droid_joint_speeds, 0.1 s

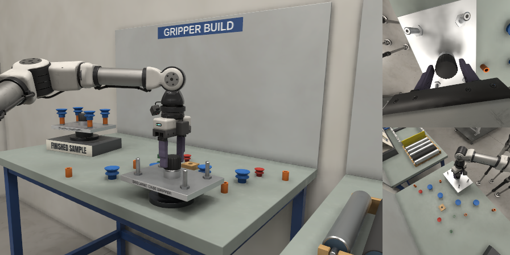R joints -66 110 89 97 70 89 -147, 735 136 113, 0 1 -100, 90 43 0, 61. Torso joints 580. Base. Camera 388 -599 335, 48 86 -16, 88 -48 2

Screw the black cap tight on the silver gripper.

[-0.01, 0.02, -0.02, 0.02, -0.01, 0.01, -0.02, 0.81, 0.000, 0.000, 0.000, 0.00]
